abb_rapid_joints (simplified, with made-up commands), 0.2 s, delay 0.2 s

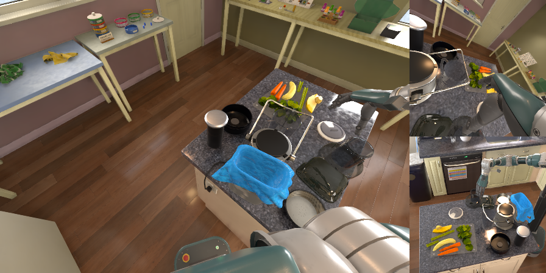R joints -35 59 62 99 79 -79 -19, 354 -574 290, 0 0 -100, 100 0 0, 96, tips 15 -12 123, 21 106 124, 4 106 125, -13 107 122, -28 104 102. Torso joints 915. Base. Head -15 55. Camera 124 -25 711, 55 -15 -82, -26 -96 0
MoveAbsJ [-34.9,59.0,61.6,98.9,78.7,-79.0,-18.8], v10, fine, tool0;
g_MoveTo 96.0;
Set_thumb [14.9,-12.0,123.1];
Set_index [21.1,105.6,124.2];
Set_middle [3.9,106.3,125.3];
Set_ring [-12.6,106.7,121.6];
Set_little [-28.2,104.4,102.2];
Set_torso [915.0];
Set_base [0.0,0.0,0.0];
Set_head [-15.3,54.9];

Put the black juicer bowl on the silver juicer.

MoveAbsJ [-35.0,58.5,62.2,98.9,78.8,-79.3,-19.2], v30, fine, tool0;
Set_base [29.6,12.5,0.2];
